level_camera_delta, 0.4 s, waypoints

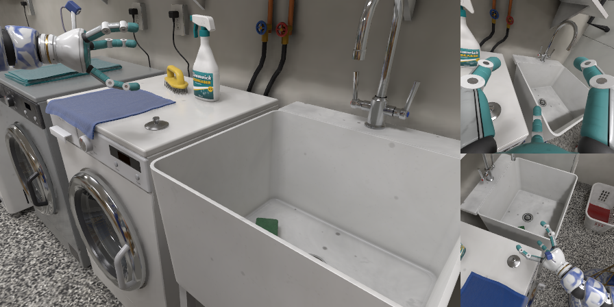R -220 128 749, 95 10 29, 28 14 -95, 129, tips 0 -72 147, 63 36 147, -63 36 147. Camera 643, 0 45 89, 100 0 0

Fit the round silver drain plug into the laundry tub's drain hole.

R504530539505501535474t500510499i486492499m514492499
